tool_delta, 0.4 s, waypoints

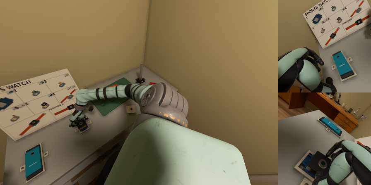R -342 601 258, 14 98 -14, -78 2 -63, 27, tips 13 13 91, 13 66 92, 5 38 53. L -464 467 -41, 15 97 19, 77 0 -63, 22, tips 13 -15 91, 13 -63 92, 5 -37 62. Base. Head -67 46. Camera 1440, 4 74 68, 100 -6 0

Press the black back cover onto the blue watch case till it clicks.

R500500505500500500485t500507499i501493498m500500500 L500500500500500500501t500501500i500500500m500500500 B500500499 E501500
